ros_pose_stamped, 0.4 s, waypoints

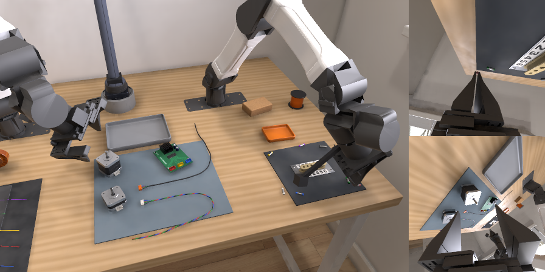R 293 -68 898, -12 58 -81, -81 41 42, 75. L 504 491 833, 14 61 -78, -99 16 -5, 4. Camera 878 38 1362, -74 20 -64, 26 96 0
right_pose: {position: {x: 0.2930, y: -0.0676, z: 0.8976}, orientation: {x: -0.452, y: 0.836, z: 0.298, w: 0.088}}
right_gripper: {position: 0.0750}
left_pose: {position: {x: 0.5037, y: 0.4909, z: 0.8330}, orientation: {x: -0.616, y: 0.716, z: 0.195, w: 0.264}}
left_gripper: {position: 0.0043}

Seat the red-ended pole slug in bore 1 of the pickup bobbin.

left_pose: {position: {x: 0.4801, y: 0.4716, z: 0.8462}, orientation: {x: -0.689, y: 0.696, z: 0.118, w: 0.166}}
left_gripper: {position: 0.0000}
